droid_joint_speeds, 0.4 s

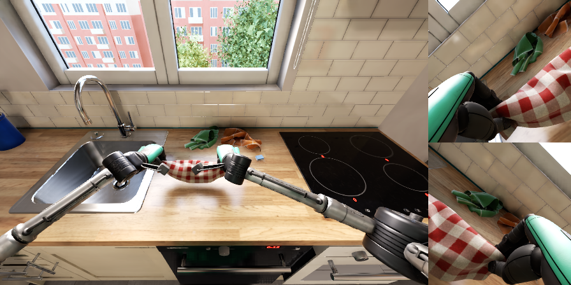R joints 44 31 -66 107 3 -70 66, 517 -28 252, 30 3 -95, 95 9 30, 1, tips 15 34 126, 21 49 125, 4 49 127, -13 47 122, -28 49 109. L joints 19 49 -34 114 18 -53 42, 518 199 251, 29 -4 -96, -94 14 -30, 0, tips 15 -36 125, 20 -52 126, 2 -50 126, -13 -48 121, -27 -49 109. Torso joints 404. Base. Head 0 39. Camera 91 0 713, 77 0 -64, 0 -100 0

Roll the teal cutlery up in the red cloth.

[0.02, -0.07, 0.02, -0.28, -0.22, 0.33, 0.05, 1.00, 0.000, 0.000, 0.000, 0.000, 0.000, 0.000, 0.000, 0.000, 0.000, 0.000, 0.000, 0.000, 0.000, 0.000, 0.000, 0.09, -0.17, -0.01, -0.28, -0.16, 0.27, -0.04, 1.00, 0.000, 0.000, 0.000, 0.000, 0.000, 0.000, 0.000, 0.000, 0.000, 0.000, 0.000, 0.000, 0.000, 0.000, 0.000, 0.000, 0.000, 0.000, 0.000, 0.00, 0.00]
